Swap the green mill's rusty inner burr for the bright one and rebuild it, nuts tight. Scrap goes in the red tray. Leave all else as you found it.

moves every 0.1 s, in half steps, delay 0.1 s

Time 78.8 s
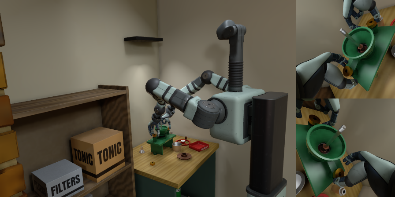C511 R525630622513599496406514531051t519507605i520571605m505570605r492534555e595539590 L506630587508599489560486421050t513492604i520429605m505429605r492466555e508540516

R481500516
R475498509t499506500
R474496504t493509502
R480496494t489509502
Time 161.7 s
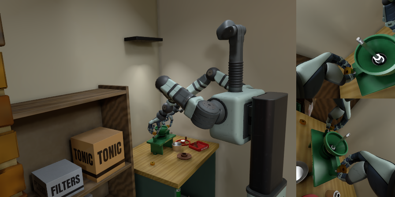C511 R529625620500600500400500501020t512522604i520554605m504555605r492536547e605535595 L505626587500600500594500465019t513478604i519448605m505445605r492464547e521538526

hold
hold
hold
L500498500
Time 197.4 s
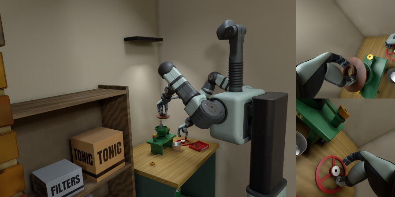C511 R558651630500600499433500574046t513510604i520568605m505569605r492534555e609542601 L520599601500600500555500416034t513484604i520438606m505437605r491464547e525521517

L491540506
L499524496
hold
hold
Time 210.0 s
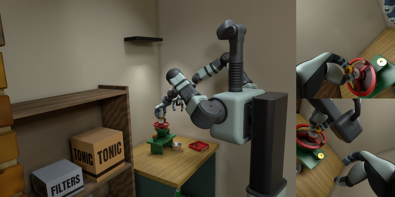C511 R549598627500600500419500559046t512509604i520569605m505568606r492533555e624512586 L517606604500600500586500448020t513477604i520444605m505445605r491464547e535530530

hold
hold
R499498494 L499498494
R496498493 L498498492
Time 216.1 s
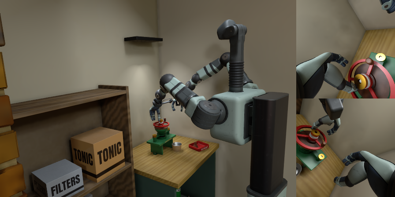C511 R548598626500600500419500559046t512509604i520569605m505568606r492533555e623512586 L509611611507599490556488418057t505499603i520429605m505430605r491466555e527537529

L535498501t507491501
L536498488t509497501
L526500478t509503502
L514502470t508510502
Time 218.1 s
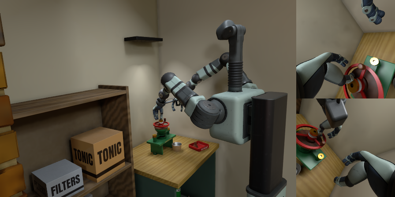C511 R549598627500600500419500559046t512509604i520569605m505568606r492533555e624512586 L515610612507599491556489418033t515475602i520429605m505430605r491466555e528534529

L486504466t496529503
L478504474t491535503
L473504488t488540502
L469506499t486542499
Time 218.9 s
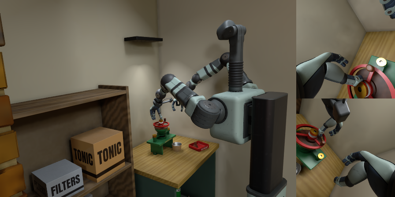C511 R549598627500600500419500559046t512509604i520569605m505568606r492533555e624512586 L510611614507599490557488419055t528497604i520429605m505430605r491466555e528537530

L520498487t475510495
L525498474t476504494
L524500460t480503494
L519502449t483506494e475484479
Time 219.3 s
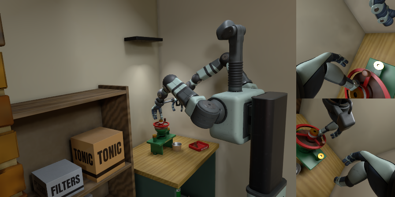C511 R549598627500600500419500559046t512509604i520569605m505568606r492533555e624512586 L513610616507599491557489418052t513494604i520429605m505430605r491466555e530537531

L507504447
L493504448t484519497
L480504455t484523499
L470506464
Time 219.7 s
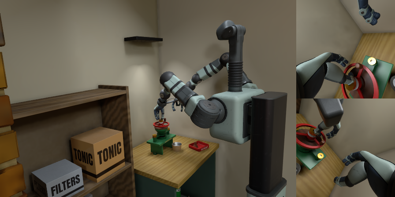C511 R549599628500600500419500559046t512509604i520569605m505568606r492533555e624512586 L517610611507599491556489418031t515473599i520429605m505430605r491466555e526533527

L462506476t480527500
L457506489
L458506503t474523498
L462506512t473519498
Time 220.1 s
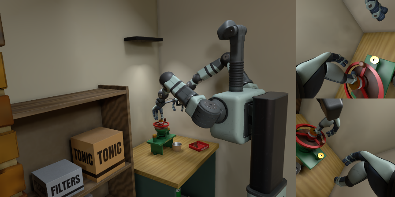C511 R550598627499600500419499559046t512509604i520569605m505568606r492533555e624511586 L514610611508599491556488418038t523480601i520429605m505430605r491466555e525534527

L474506512t474514497
L490504508t474509496
L506500507t497502500
Lt511495504
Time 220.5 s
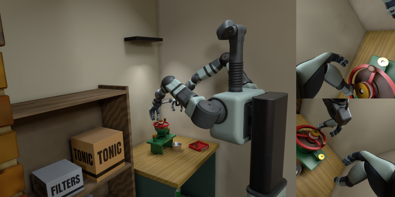C511 R548598626500600500419500559046t512509604i520569605m505568606r492533555e623512586 L508611614507599490557487419056t499498599i520429605m505430605r491466555e529540532

Lt515493505
hold
Lt506498502
L499498494
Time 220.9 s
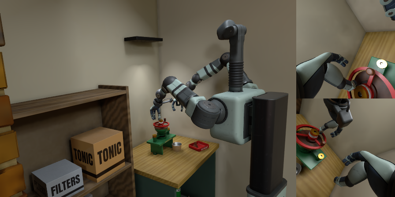C511 R549598627500600500419500559046t512509604i520569605m505568606r492533555e624512586 L510611616507599490556488418051t511493604i520429605m505430605r491466555e530540532

L504498491500496500500
L515498484500486500500
L524498476500480500500
L526498468500478502500t500502500
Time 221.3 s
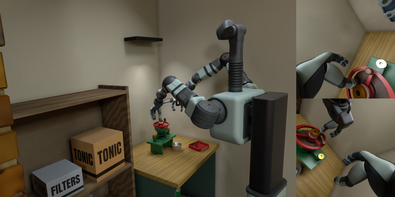C511 R549598627500600500419500559046t512509604i520569605m505568606r492533555e624512586 L511611615507599490560488421048t512490605i520429605m505430605r491466555e530539532

L524500460502476502500t501508500
L517500455505478503500t501515500
L509500455506478507500t500524501
L499500459506478507500t496532502
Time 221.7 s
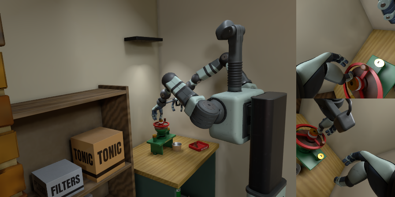C511 R548599628500600500419500559046t512509604i520569605m505568606r492533555e624512586 L513610610507600494573491432028t516470601i520429605m505430605r491466555e529534530

L506502462504478507500t492538502
L525500466504478509500t488543501
L536502470502484508500t484548500
L533502474498494502500t482553498
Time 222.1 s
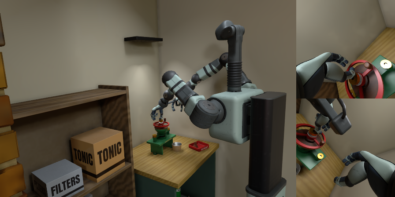C511 R548599628500600500419500559046t512509604i520569605m505568606r492533555e624512586 L513609607501600501584500446025t525467600i520429605m505430605r491466555e531532529

Lt480554498
L527504476t478554497
Lt476551496
Lt488513496
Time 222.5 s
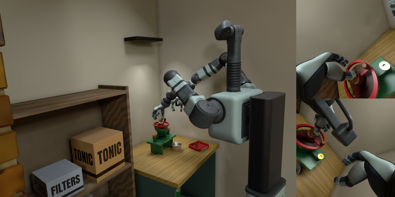C511 R549598627500600500419500559046t512509604i520569605m505568606r492533555e624511586 L516609605500600500586500450052t517494606i520429605m505430605r491466555e533532530

Lt504486503
Lt509479505
Lt507484503
Lt504491501
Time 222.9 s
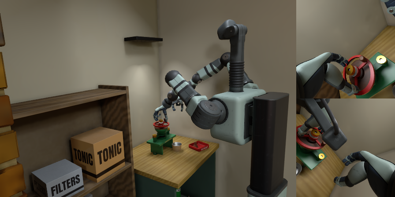C511 R549598627500600500419500559046t512509604i520569605m505568606r492533555e623512586 L517610603500600500586500449059t509501604i520429605m505430605r491466555e533532530

Lt501500500i500502500m500502500
L505494497t501499500i500506500m500505500
L505494503t500496500
L503498503m500504500
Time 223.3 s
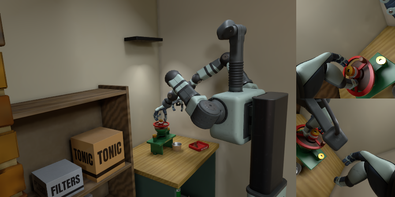C511 R549598627500600500419500559046t512509604i520569605m505568606r492533555e624512586 L517609604500600500586500449050t512494604i520431605m505431605r491466555e533532530

Lt500495500
Lt500495500
Lt500495500i500503500m500503500
Lt501481497i499510499m500510498r500500498
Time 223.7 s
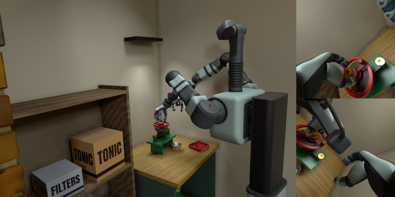C511 R549598627500600500419500559046t512509604i520569605m505568606r492533555e624512586 L518610605500600500586500449041t512489605i520435605m505435605r491466555e534532531

Lt500499500i500500501m500499500r501500500
L499500494t500501500i501500500m500501500
L496500493t500504501i501501501r500500501
L496500493i500506500m500499501
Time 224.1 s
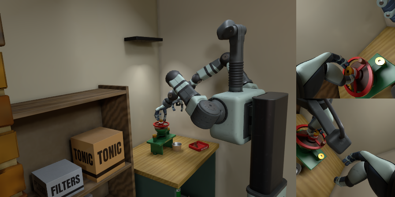C511 R549598627500600500419500559046t512509604i520569605m505568606r492533555e624512586 L518610604500600500586500449031t513482604i520438606m505438605r492466555e534532531

Lt500501500m500499500
Li500506500
L501498496t500501500i500506500
Lt500493499i500504499m500503499
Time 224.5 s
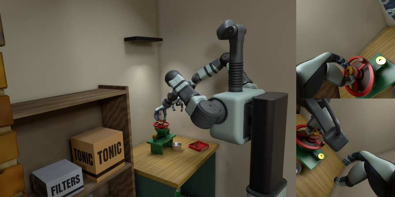C511 R549598627500600500419500559046t512509604i520569605m505568606r492533555e624512586 L517610604500600500586500449031t513484604i520443606m505438605r492466555e533532530

Lt501482496i499508497m500508498r500500498
Lt502473492i498513495m500513496
Lt502478493i498512496m500509497r500500497
L499498496500508500500t502483495m500506499
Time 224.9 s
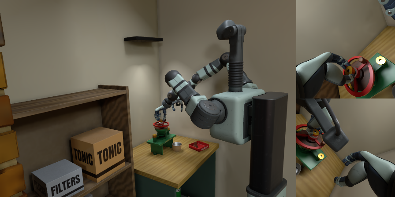C511 R549598627500600500419500559046t512509604i520569605m505568606r492533555e624512586 L517610604500600500586500449021t512477604i520445605m505443604r491466554e533532530

L499498496500522500500r500500498
L499500496500542500500r500500498e455494473
L501500496500560498500t501481494i498514496m500507498r500500498
L501500496500566498500t500478492i498515495m500507497r500500498
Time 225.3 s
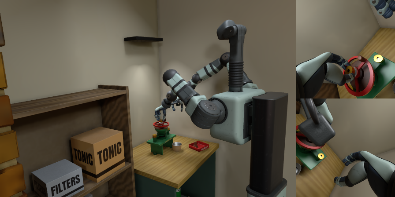C511 R549598627500600500419500559046t512509604i520569605m505568606r492533555e624512586 L517610604499600500576501435020t515477604i520445605m505444604r492466552e528530527

L503502497500564498500t498476491i498517494m500508497r500500498
L503500497500548500500t495476491r500499498
L501500496500522500500r500499498
Lt492478491m501509496
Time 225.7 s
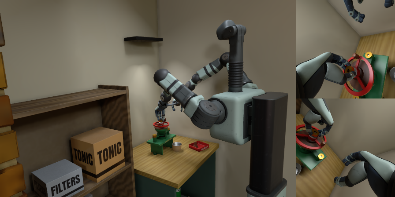C511 R549598627500600500419500559046t512509604i520569605m505568606r492533555e624512586 L517610604500600500541501409017t519475603i521446605m504445604r492466549e518529519

hold
Lt491479491r500499499
Lt495489497i498508498m500505498
L499498496t501500500i500499500m499500500r500500501
Lt500501500r500501501
Lm500499500
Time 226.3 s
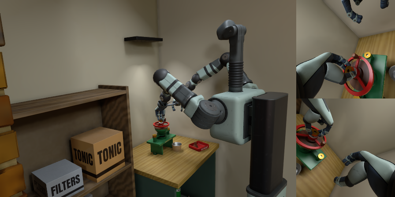C511 R549598627500600500419500559046t512509604i520569605m505568606r492533555e624512586 L517609604500600500539500408019t520476604i521444606m504444604r492465548e518529518

Lt499501500i500500499
Lt499501500i500499500m500499500
L501490496t498505500i500495500m500495500
L501474496t495511501i499489500m501489501r500501503
L501458485500498500500t494513501i499487500m501486501r500501505
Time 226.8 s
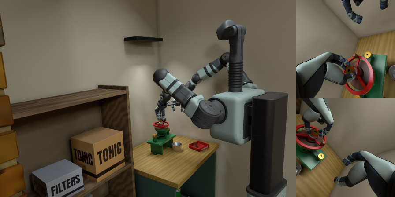C511 R549598627500600500419500559046t512509604i520569605m505568606r492533555e624512586 L517608603500600500539500408026t520479604i521441606m504440604r491466548e518528518

L503444465500492500500t495511501
L505444438500486500500m501495500r500500504
L505456411500484500500t498503500m501500500
L504470399500484500500r500500502
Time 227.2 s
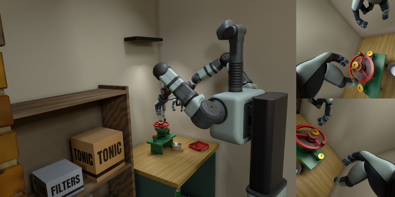C511 R549598627500600500419500559046t512509604i520569605m505568606r492533555e624512586 L518597594500600500546500411050t514491605i521429606m505428605r492467554e518521511

L504480397500484500500i499500500
L503488411500486500500e486482444
L503494440500490500500
L503498465
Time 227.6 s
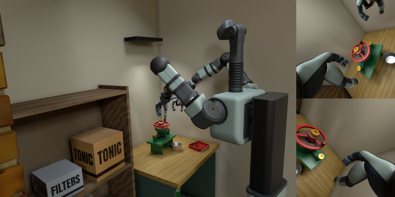C511 R549598627500600500419500559046t512509604i520569605m505568606r492533555e624512586 L518593574500600501555501417050t513492605i520429606m506429605r492467555e515513496

hold
hold
hold
hold
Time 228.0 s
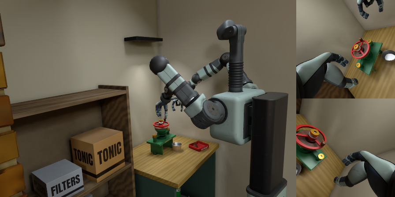C511 R549598627500600500419500559046t512509604i520569605m505568606r492533555e624512586 L519593571500600500556500417050t513492605i520429606m506429605r492467555e514512492

hold
hold
L504498499
hold
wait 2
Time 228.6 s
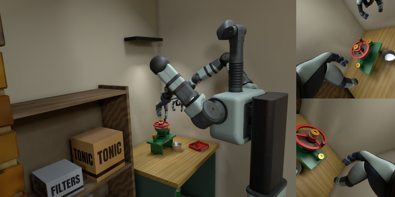C511 R549598627500600500419500559046t512509604i520569605m505568606r492533555e624512586 L519593571500600500556500417050t513492605i520429606m506429605r492467555e515512493

hold
hold
hold
L502500498
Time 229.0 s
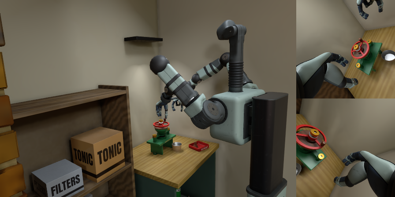C511 R549598627500600500419500559046t512509604i520569605m505568606r492533555e624512586 L519593571500600500556500417050t513492605i520429606m506429605r492467555e515512493

hold
hold
hold
hold
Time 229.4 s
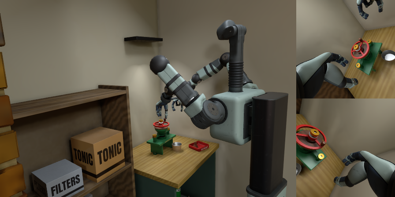C511 R549598627500600500419500559046t512509604i520569605m505568606r492533555e624512586 L519593571500600500556500417050t513492605i520429606m506429605r492467555e515512493

done
